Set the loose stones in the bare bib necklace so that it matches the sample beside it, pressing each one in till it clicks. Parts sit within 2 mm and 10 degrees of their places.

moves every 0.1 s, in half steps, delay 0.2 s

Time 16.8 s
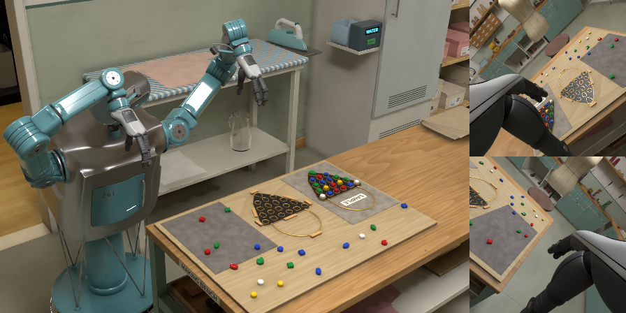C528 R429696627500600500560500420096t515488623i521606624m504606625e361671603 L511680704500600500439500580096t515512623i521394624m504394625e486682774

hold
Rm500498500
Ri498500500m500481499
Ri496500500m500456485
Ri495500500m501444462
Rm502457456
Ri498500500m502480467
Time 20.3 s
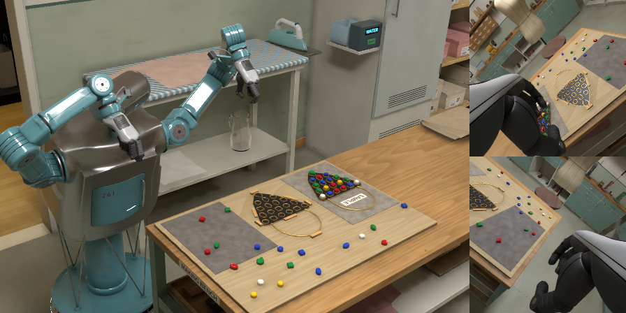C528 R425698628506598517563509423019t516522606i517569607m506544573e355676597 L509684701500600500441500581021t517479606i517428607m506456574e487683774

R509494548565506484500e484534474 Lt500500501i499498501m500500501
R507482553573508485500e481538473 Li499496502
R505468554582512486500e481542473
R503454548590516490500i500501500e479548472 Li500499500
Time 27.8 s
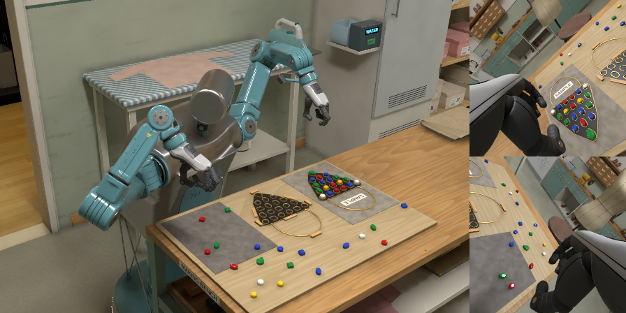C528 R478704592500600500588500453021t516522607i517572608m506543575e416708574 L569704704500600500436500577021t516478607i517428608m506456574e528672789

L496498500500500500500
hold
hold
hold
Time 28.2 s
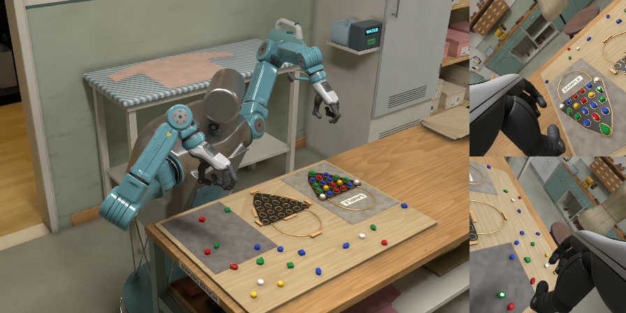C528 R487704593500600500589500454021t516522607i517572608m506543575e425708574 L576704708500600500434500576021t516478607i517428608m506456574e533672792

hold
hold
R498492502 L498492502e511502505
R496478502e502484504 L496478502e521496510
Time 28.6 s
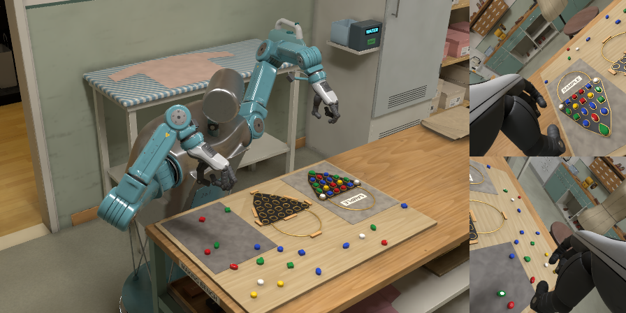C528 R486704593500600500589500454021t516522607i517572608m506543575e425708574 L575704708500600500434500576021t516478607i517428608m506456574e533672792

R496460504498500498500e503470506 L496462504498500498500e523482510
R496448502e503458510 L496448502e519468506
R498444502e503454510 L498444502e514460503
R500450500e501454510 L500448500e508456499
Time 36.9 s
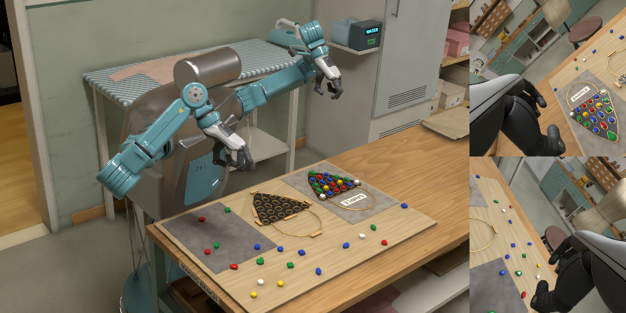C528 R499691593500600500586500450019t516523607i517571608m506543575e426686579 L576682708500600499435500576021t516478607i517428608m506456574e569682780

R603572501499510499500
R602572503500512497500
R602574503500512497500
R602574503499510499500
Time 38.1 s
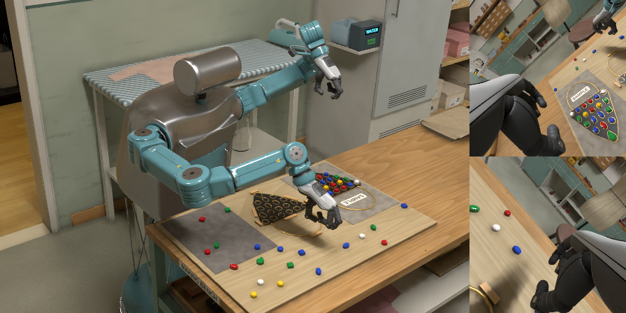C528 R563736595500600500573501431019t516523607i517571608m506543575e475701592 L576682708500600499435500576021t516478607i517428608m506456574e569682780

R545542501500508497500
R521528499
R507510499
R501500499499500499500
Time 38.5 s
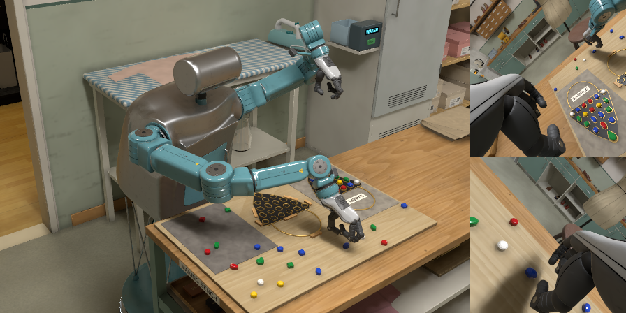C528 R578746595500600500568501427019t516523607i517571608m506543575e488704604 L576682708500600499435500576021t516478607i517428608m506456574e569682780

hold
hold
R501514504500502500500i500499500
R503526509500504500500t501503499i501496499m500500498
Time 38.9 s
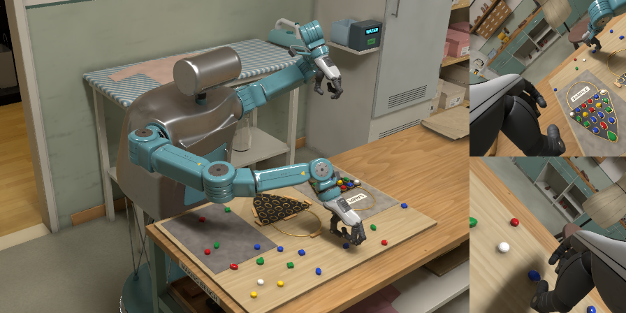C528 R579747595500600500567499426019t516523607i517571608m506543575e489705605 L576682708500600499435500576021t516478607i517428608m506456574e569682780

R504526507501506501500t500501499i500499499m500500499
R504518504t501504499i501496499m500500498
R501514501500502500500t500499500i500501500m500500501
R500512500t500499501i500501501
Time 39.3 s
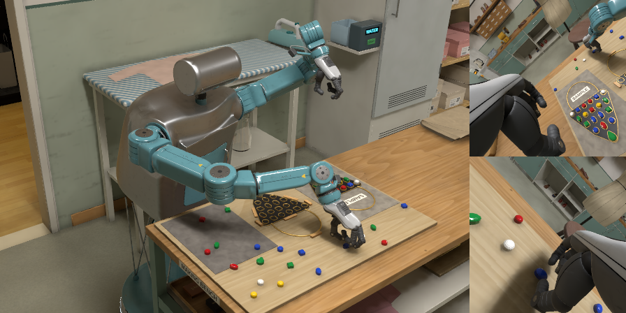C528 R579751596500600500566500424016t517525606i517569607m506544573e490707607 L576682708500600499435500576021t516478607i517428608m506456574e569682780

R500512500
R500510500
hold
hold
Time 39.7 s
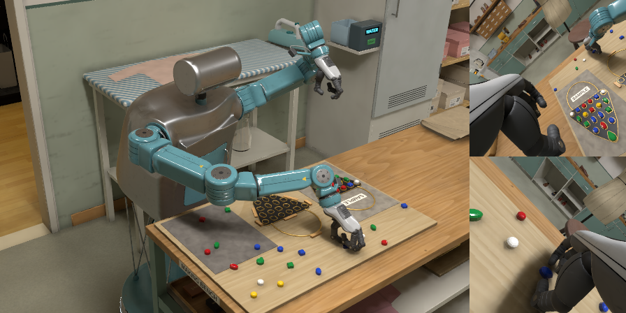C528 R579754596500600500565500424017t517524607i517569608m506543574e490708607 L576682708500600499435500576021t516478607i517428608m506456574e569682780

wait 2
R500506500t500500499
R500508500
hold
Ri499500501
hold
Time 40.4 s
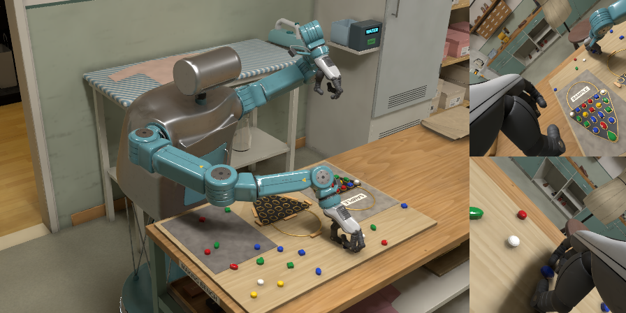C528 R579754596501600500565499424017t517524606i517569607m506544574e490709607 L576682708500600499435500576021t516478607i517428608m506456574e569682780

hold
R499500499t501504501i500496501
R500494497e501488499
R500494497i501495500
Rt500503500i500495500
Ri501495500
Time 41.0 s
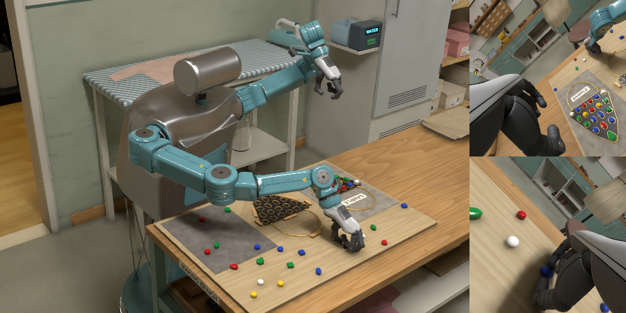C528 R579754596500600500565500424013t517527607i517566608m506544574e490708607 L576682708500600499435500576021t516478607i517428608m506456574e569682780

Rt500502500i500495500
Rt500502500i501495500
Rt500503500i500495500
Rt500504500i501495500
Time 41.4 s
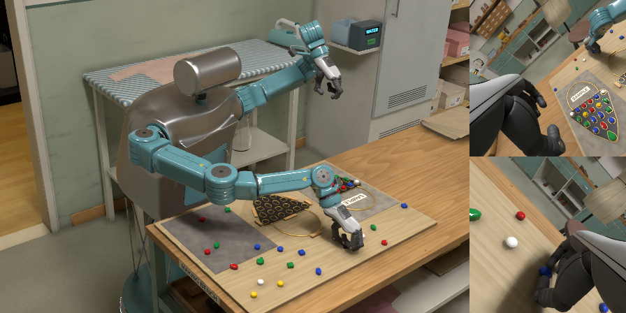C528 R579754596500600500565500424007t517530607i518561608m506543574e490707607 L576682708500600499435500576021t516478607i517428608m506456574e569682780

Rt500500499i500499499
Rt501501498i501498498m500500499
Rt501503497i501496497m500500497
Rt501505497i501495497
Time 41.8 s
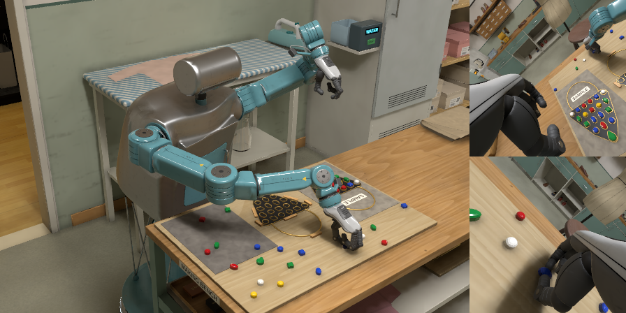C528 R579753596500600500565500424005t517531607i518558608m506543574e490707607 L576682708500600499435500576021t516478607i517428608m506456574e569682780

R500490500m500500497
R500472500t500504498i501493497m500500497
R493462510500492500500m500500497
R478468526500478500500m500500497
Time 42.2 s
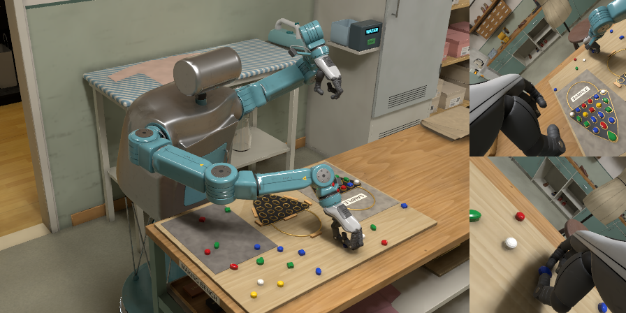C528 R579752596500600500565500424003t518533606i519559608m506544571e490707607 L576682708500600499435500576021t516478607i517428608m506456574e569682780

R461478546500466500500
R449486562500456500500m500500497
R442490572501450501500e447504451
R437496576501446501500e450502456
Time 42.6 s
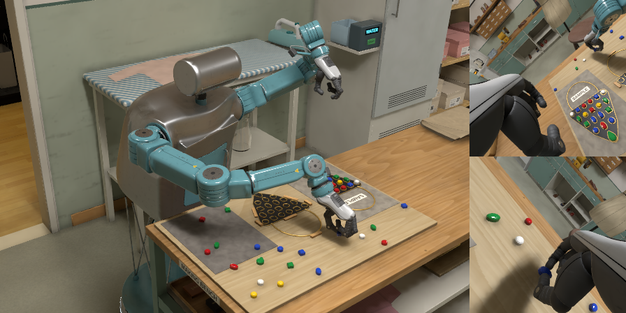C528 R574746603501600500577499437003t518533606i519558608m506544568e485705601 L576682708500600499435500576021t516478607i517428608m506456574e569682780

R437498576501444501500t499504498m500500497
R439500578501442501500
R440500576501442501500
R440502576501442501500m500501499
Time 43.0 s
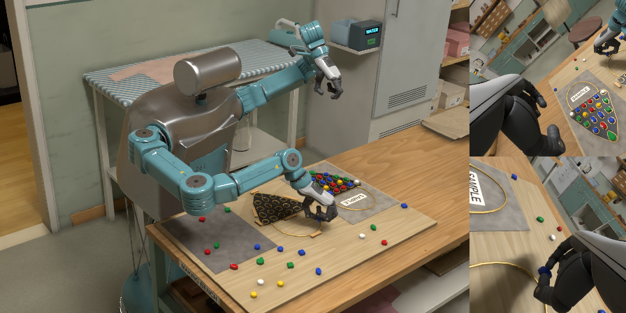C528 R561745619501600500596499471003t518533607i519558608m506544564e474706592 L576682708500600499435500576021t516478607i517428608m506456574e569682780

R440500576501442501500e474504484
R439502578501442501500e478502488
R439504578501444501500e485504493
R439506578501448501500
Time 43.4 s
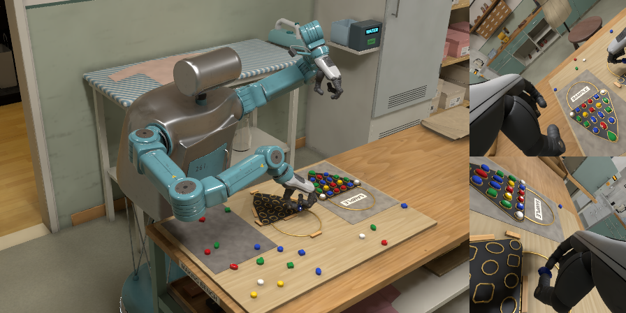C528 R548745635500600500599500513004t518533607i519558608m506545563e468708587 L576682708500600499435500576021t516478607i517428608m506456574e569682780

R444510569501452501500
R455512557500458500500
R469518540500470500500
R485526519501486501500
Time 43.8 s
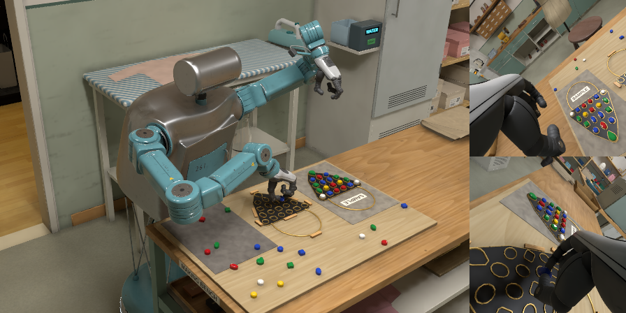C528 R536746650500600500588500548004t518533607i519558608m506545563e465710586 L576682708500600499435500576021t516478607i517428608m506456574e569682780

R497524506501496501500
R501514499
hold
hold
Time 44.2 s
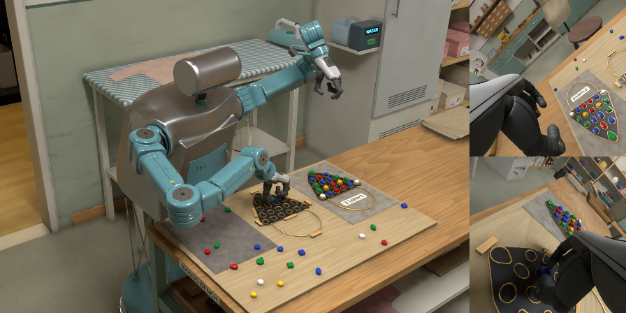C528 R533751654500600500583500556004t518533607i519558608m506545563e465713587 L576682708500600499435500576021t516478607i517428608m506456574e569682780

hold
R500500500500496500500
R499502501500492500500
R499508501500492500500
R500512500
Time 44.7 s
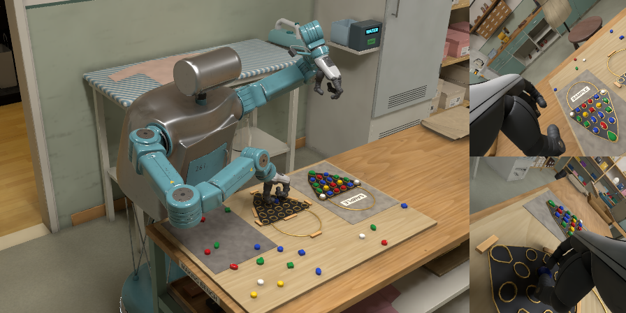C528 R533751654500600500582500558004t518533607i519558608m506545563e465713587 L576682708500600499435500576021t516478607i517428608m506456574e569682780

R500510500
hold
hold
R500502500t500503498i501495497
R500498500t500501499i500498499
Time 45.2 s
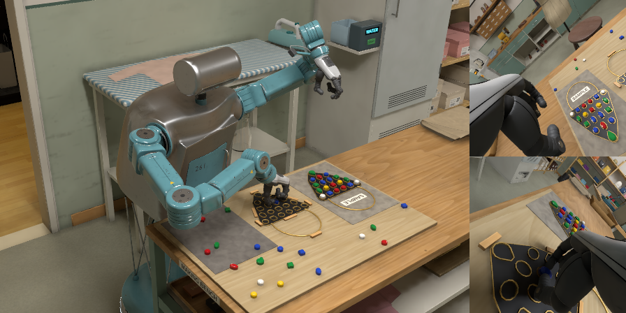C528 R533752654500600500580500560004t518533606i519558608m506545563e465714587 L576682708500600499435500576021t516478607i517428608m506456574e569682780

Rt500499500i500501500
R500496500t500498500
R500486500t500497500i500502500
R501476501t500497500i500503500
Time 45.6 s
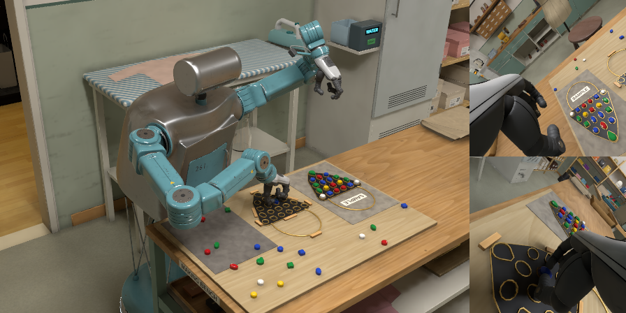C528 R533752654500600500580500560004t518533606i518559608m506545563e465714587 L576682708500600499435500576021t516478607i517428608m506456574e569682780

R514482512i499504500m500499502
R525500520t499500500m500499506
R515530513t500501500m500499508
R498548504m500499507e494520500
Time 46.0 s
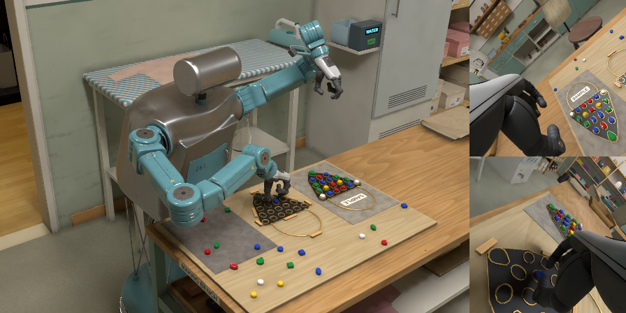C528 R534749655500600500580500560009t518529606i518562608m506544563e467712587 L576682708500600499435500576021t516478607i517428608m506456574e569682780

R492540497m500500505
R497536500t501498503
hold
Rt502496506
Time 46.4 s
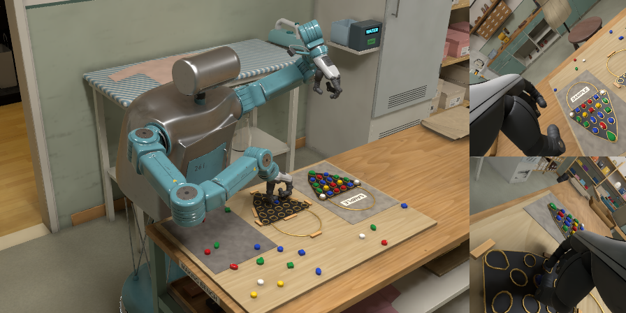C528 R535752656501600500580499560005t516533601i518564608m506543571e468713588 L575682708500600499435501576021t516478607i517428608m506456574e569682780

Rt503495508
R501518501t503491509i500502499m500500501
R500494503t503490510
R493484496t503490509m500500501
R483488483t503491507
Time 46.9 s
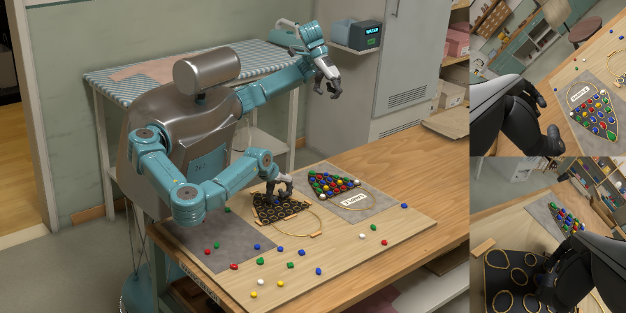C528 R535752656501600499580500560006t516533602i518564608m506543573e468713588 L575682708500600499435500576021t516478607i517428608m506456574e569682780

R482502481
R492516491t499502498
R499520499t498505496
Rt498505495
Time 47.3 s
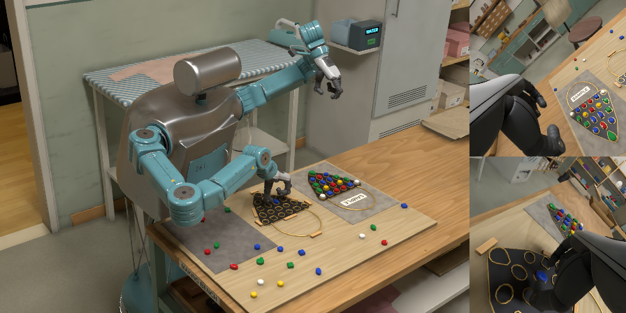C528 R533750654500600500580500560017t520523611i518566607m506543574e466712587 L575682708500600499435501576021t516478607i517428608m506456574e569682780

Rt499504497
hold
hold
Rt500503500i500495500
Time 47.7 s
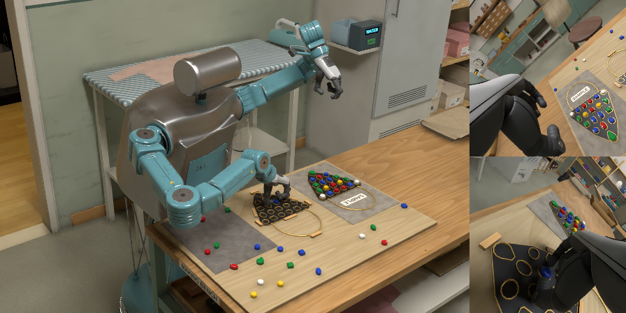C528 R533752654500600500580500560012t518528606i518566607m506543574e465714587 L576682708500600499435500576021t516478607i517428608m506456574e569682780

hold
Rt500503500
Rt500503500i501495500
Ri501495500
Rt500502500
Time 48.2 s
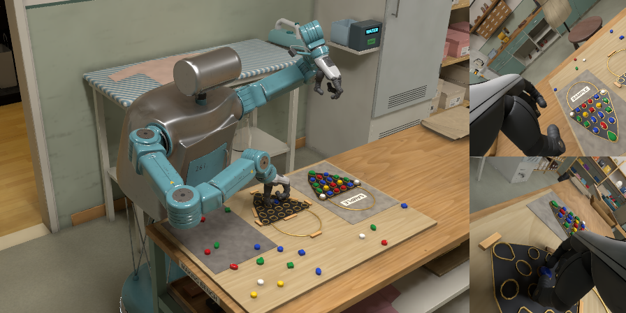C528 R533752654500600500580500560006t518531606i518562608m506543574e465714587 L576682708500600499435500576021t516478607i517428608m506456574e569682780

Ri500501500
Rt500500499i500498499
Rt500502498i500496497m500500498
Ri500496498m500500497
Rt501503499i501495498m500500497
Rm500500497
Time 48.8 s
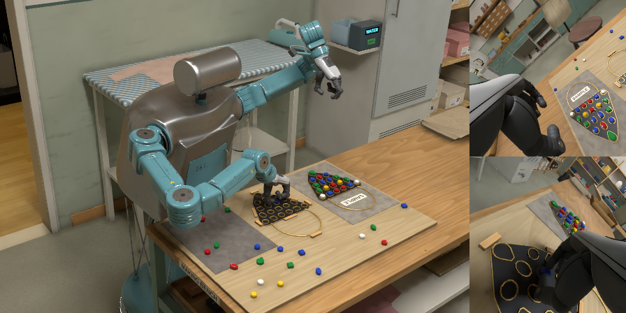C528 R533752654500600500580500560003t517533606i518559608m506543573e465714587 L576682708500600499435500576021t516478607i517428608m506456574e569682780

Rt501504498i501494497m500500497
Rt500505498i501493497m500500497
R500498500m500500497
R500494500
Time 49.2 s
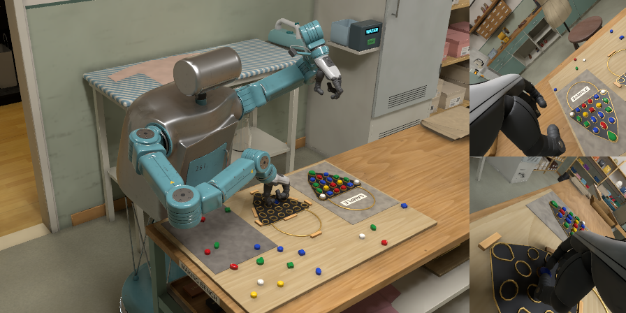C528 R533752654500600500580500560003t518533606i518559608m506543569e465714587 L576682708500600499435500576021t516478607i517428608m506456574e569682780

R500492500m500500497
hold
R500496500
Rm500501498
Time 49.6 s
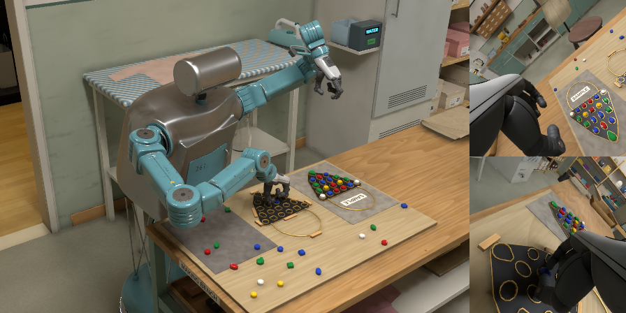C528 R533751654500600500580500560003t517533607i518559609m506543566e465713587 L576682708500600499435500576021t516478607i517428608m506456574e569682780

hold
Rt501504498i501495498
R500504500t500501499i500498499m500499501
R500508500t500499500i500501500
Rt500498500i500502500
R500504500t500497501i500503500
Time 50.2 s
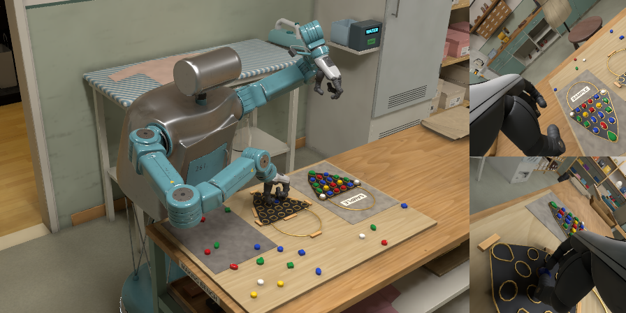C528 R533752654500600500580500560003t518533607i518558609m506544563e465713587 L576682708500600499435500576021t516478607i517428608m506456574e569682780

Rt500497500i500503500
R500498500t500495500i499507499m500500502
R500482500t499492498i498511499m500500505
R499464496t497487501i498515499m500500506
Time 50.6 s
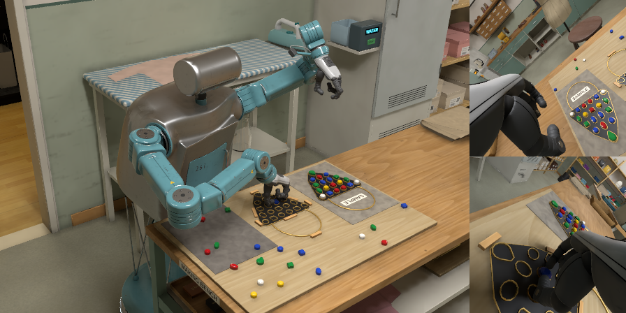C528 R533752654500600500580500560007t517530607i518561609m506543564e465714587 L576682708500600499435500576021t516478607i517428608m506456574e569682780

R494456473500492500500t499491501m500500506
R490458443500484500500t499494501m500500505
R485466409500478500500
R480478386500474500500m500501502
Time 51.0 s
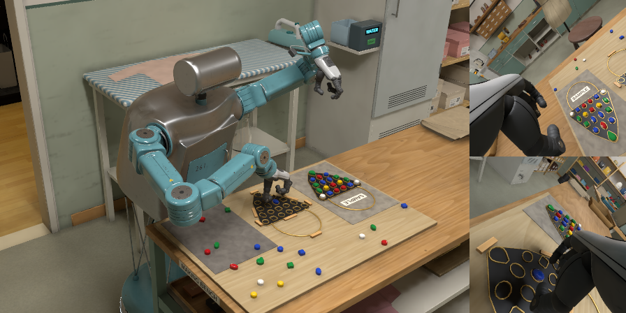C528 R533746652500600500579500561026t516519607i516575608m506543570e464711586 L576682708500600499435500576021t516478607i517428608m506456574e569682780

R478488375499472501500
R478494372499470501500
R478498372500470500500e463498491
R476500371500470500500e478494494
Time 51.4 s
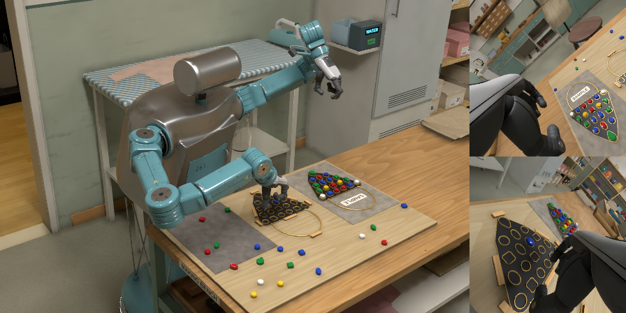C528 R529741629500600500567500574029t516517607i516578607m506544574e452710581 L576682708500600499435500576021t516478607i517428608m506456574e569682780

R476504371499470501500e492494497
R478508375499470501500
R480514383497470500500
R481522396497472500500
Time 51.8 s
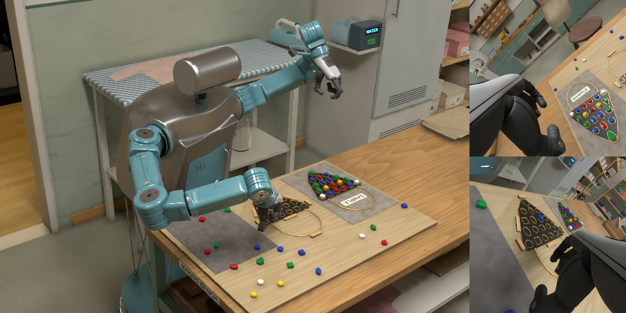C528 R524741602500600501549499587029t516517607i516578607m506544574e446710579 L576682708500600499435500576021t516478607i517428608m506456574e569682780

R488532423497476500500
R493536449496480501500
R496526476497486503500
R499510493
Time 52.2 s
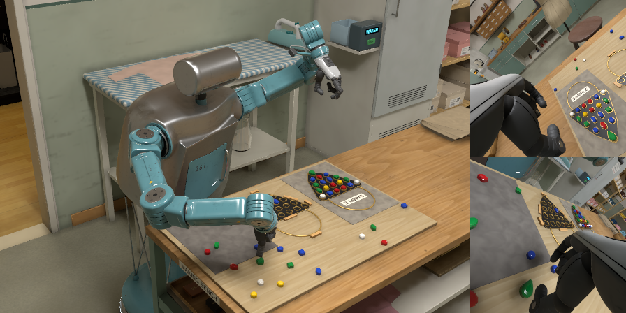C528 R520745581501600501531498595029t516517607i516578607m506544574e451710580 L576682708500600499435500576021t516478607i517428608m506456574e569682780

hold
hold
hold
R497514503t501506499i500495500
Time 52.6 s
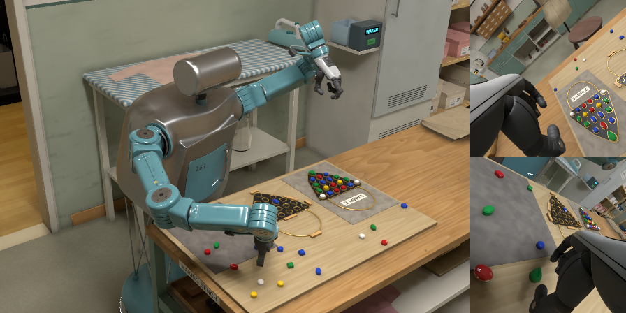C528 R519748578500600501525499597029t516517607i516578607m506544574e454710581 L576682708500600499435500576021t516478607i517428608m506456574e569682780

R494526503
R493528501i501495500
R497518500499502499500i501495500
Ri500495500
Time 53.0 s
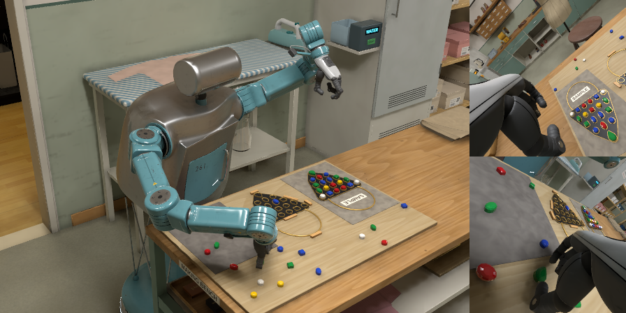C528 R518752578500600500525500597022t516521606i516573607m506544574e453712581 L576682708500600499435500576021t516478607i517428608m506456574e569682780

R500502500i500495500
Rt500496500i501495500
Ri501495500
Ri501495500
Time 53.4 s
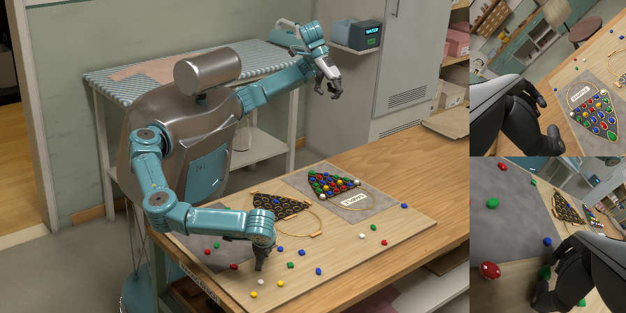C528 R518753578500600500526500596018t517523606i517568607m506544574e452713581 L576682708500600499435500576021t516478607i517428608m506456574e569682780

Ri500495500
Ri500495500
Ri500495500
Ri501495500
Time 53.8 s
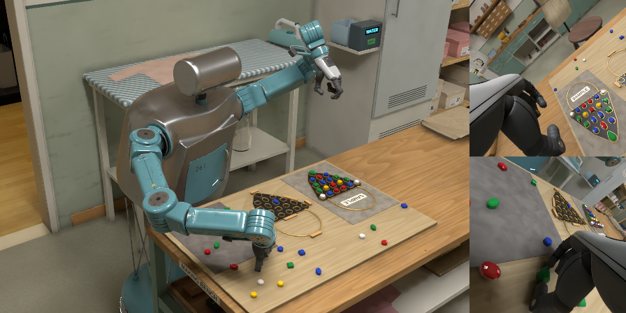C528 R518753578500600500526500596019t517519606i518562608m506544574e452713581 L576682708500600499435500576021t516478607i517428608m506456574e569682780

R500498500i500498500
R500482500t500502500i500499499
R500466503500502500500t500505500i500498498m500500497
R499466520500516500500t500507499i501495497e478484491
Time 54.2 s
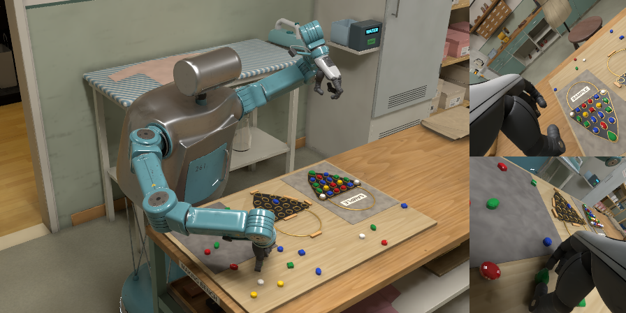C528 R518753578500600500526500596017t517519606i518558608m507544574e452713581 L576682708500600499435500576021t516478607i517428608m506456574e569682780

R500476538500532500500m500500497
R500484558500544500500i502492497m500500497
R501488571501552499500i501492497m500500497
R501492579503556500500m500500497
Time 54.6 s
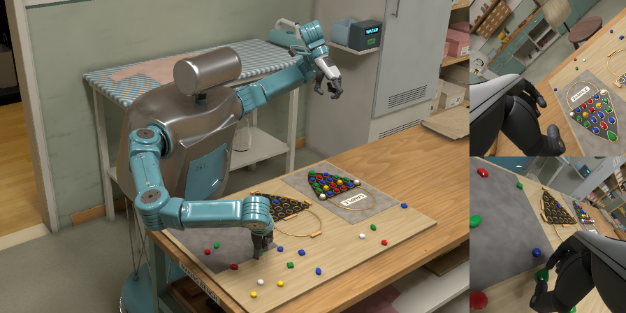C528 R518747583500600499541501591015t517522608i518560608m507544571e447710579 L576682708500600499435500576021t516478607i517428608m506456574e569682780

R499496581503560500500i501492496m500500497
R499498581501562499500
R499498581501562499500m500500497
R502498581503562500500e487484498
